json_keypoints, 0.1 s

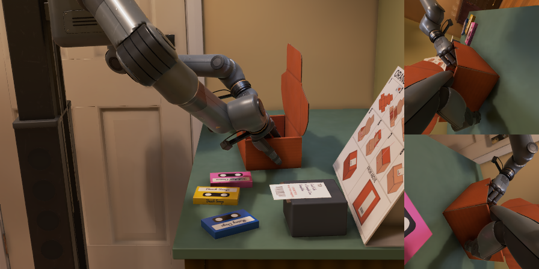R 494 -112 31, 55 7 -83, -3 100 7, 4, tips 17 36 123, 24 56 124, 6 57 124, -14 59 120. L 497 106 29, 53 -6 -85, 1 100 -7, 25, tips 16 -26 123, 25 -67 125, 6 -68 125, -14 -68 121. Base. Camera 243 -1476 544, 4 95 -31, 100 -6 -4
{"right": {"points": [428.5, -120.4, 130.6, 494.6, -123.3, 29.8, 494.0, -99.7, 31.5], "thumb": [16.6, 36.5, 122.9], "index": [24.3, 56.3, 124.1], "middle": [5.6, 57.1, 124.0], "ring": [-13.7, 58.9, 120.0]}, "left": {"points": [433.7, 113.3, 131.1, 497.1, 128.3, 27.9, 496.7, 83.5, 30.9], "thumb": [16.5, -26.3, 123.1], "index": [25.4, -67.2, 124.6], "middle": [5.6, -68.0, 124.9], "ring": [-14.4, -67.9, 121.3]}, "base": [0.0, 0.0, 0.000]}

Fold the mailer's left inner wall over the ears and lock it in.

{"right": {"points": [429.3, -121.2, 123.1, 494.3, -122.6, 21.8, 493.8, -102.7, 23.2], "thumb": [18.1, 40.5, 121.4], "index": [24.3, 54.3, 123.1], "middle": [5.6, 56.1, 123.5], "ring": [-13.8, 57.9, 119.6]}, "left": {"points": [432.0, 111.3, 115.3, 498.0, 136.8, 13.9, 497.7, 77.1, 16.3], "thumb": [16.5, -17.1, 123.6], "index": [26.4, -76.4, 124.6], "middle": [5.6, -76.5, 124.3], "ring": [-15.4, -76.4, 121.3]}, "base": [0.0, 0.0, 0.001]}
